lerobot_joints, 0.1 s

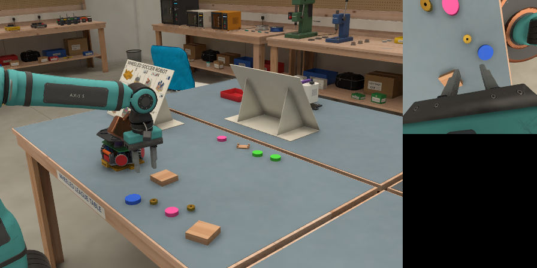R joints 5 -19 123 1 76 -91, 456 -30 105, 0 1 -100, -100 8 0, 46. Base. Camera -100 -1189 670, 52 78 -34, 82 -57 -4
{"j1.pos": 4.9, "j2.pos": -18.8, "j3.pos": 122.7, "j4.pos": 0.9, "j5.pos": 75.9, "j6.pos": -90.6, "grip.pos": 41, "forward.pos": 0.0, "left.pos": 0.0, "turn_left.pos": 0.0}

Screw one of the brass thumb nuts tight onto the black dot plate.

{"j1.pos": 12.3, "j2.pos": -18.2, "j3.pos": 125.5, "j4.pos": -0.3, "j5.pos": 72.9, "j6.pos": -113.6, "grip.pos": 41, "forward.pos": 0.0, "left.pos": -0.1, "turn_left.pos": 0.0}
